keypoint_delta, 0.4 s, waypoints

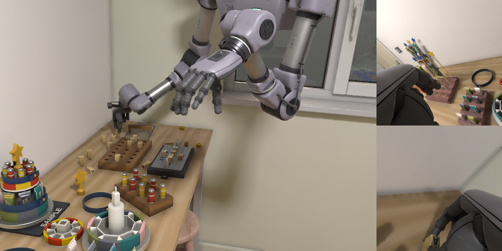R -294 573 1554, -4 100 4, -44 -5 90, 5, tips 15 31 124, 21 59 126, 5 44 74, -11 40 66, -27 38 59. L 33 225 765, -14 99 -10, 81 17 57, 96, tips 15 12 123, 26 -105 124, 5 -106 125, -16 -106 122, -40 -102 103. Base. Camera 620, 2 33 94, 100 -5 0

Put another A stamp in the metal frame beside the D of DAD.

R504448497499499505500499494t502516495i499488495m500500495r500500495l500500497 L500500500 B500500500
